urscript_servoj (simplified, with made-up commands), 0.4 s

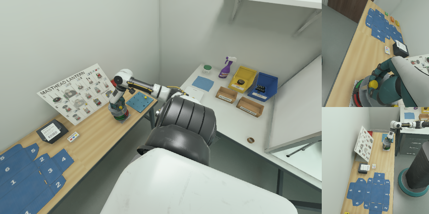R joints 8 48 101 77 -81 -48, 424 -365 971, -1 -1 -100, 52 85 -1, 13, tips 13 32 124, 24 59 125, 6 61 125, -10 40 65, -21 39 58. Torso joints 460. Base. Head -69 54. Camera 19 -74 1553, 21 -55 -81, -93 -37 0
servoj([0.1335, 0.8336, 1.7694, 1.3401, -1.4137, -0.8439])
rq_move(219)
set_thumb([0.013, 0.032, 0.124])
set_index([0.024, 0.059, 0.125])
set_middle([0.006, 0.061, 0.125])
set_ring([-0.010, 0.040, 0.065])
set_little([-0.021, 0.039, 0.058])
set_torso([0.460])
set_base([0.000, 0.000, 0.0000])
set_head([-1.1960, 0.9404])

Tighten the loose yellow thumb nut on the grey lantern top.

servoj([-0.0976, 0.8028, 2.0257, 0.7887, -1.1501, 0.0412])
rq_move(255)
set_thumb([0.023, 0.080, 0.094])
set_index([0.020, 0.035, 0.113])
set_middle([0.005, 0.036, 0.110])
set_ring([-0.010, 0.040, 0.060])
set_little([-0.020, 0.040, 0.054])
set_base([0.000, 0.000, 0.0002])
set_head([-1.1948, 0.9396])
